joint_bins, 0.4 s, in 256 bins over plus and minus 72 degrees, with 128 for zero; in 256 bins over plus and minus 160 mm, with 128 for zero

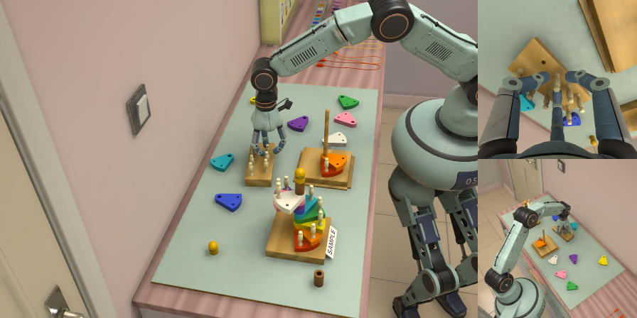R joints 108 50 75 12 58 -105, -212 -585 71, 1 0 -100, 99 -16 0, 30, tips 0 -23 146, 20 12 147, -20 11 147. Torso joints 205. Base. Camera 905 -1017 978, -75 23 -62, 34 94 -7

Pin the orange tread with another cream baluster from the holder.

128 128 128 128 128 128 35 128 132 128 125 125 128 131 126 128 128 128 128 128
